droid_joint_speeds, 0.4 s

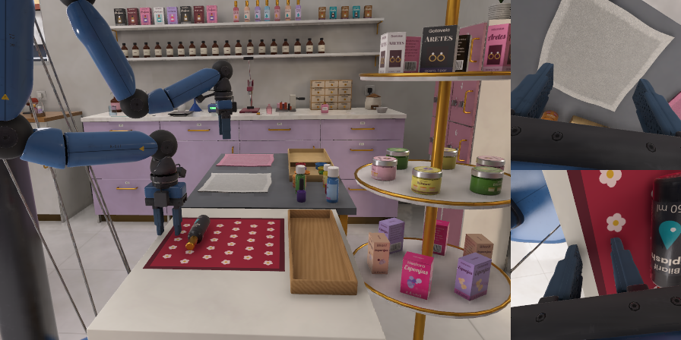R joints -22 -17 103 0 -86 128, 304 -127 20, 0 0 -100, 96 -27 0, 36. L joints 11 16 99 0 -115 -11, 510 300 197, 0 0 -100, 0 100 0, 94. Torso joints 795. Base. Camera 348 -1055 407, 19 95 -25, 98 -20 -2

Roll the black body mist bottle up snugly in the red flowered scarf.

[-0.03, -0.02, -0.05, 0.00, 0.08, 0.03, 1.00, 0.00, 0.00, 0.01, 0.00, -0.01, 0.00, 0.00, 0.000, 0.000, 0.000, 0.000]
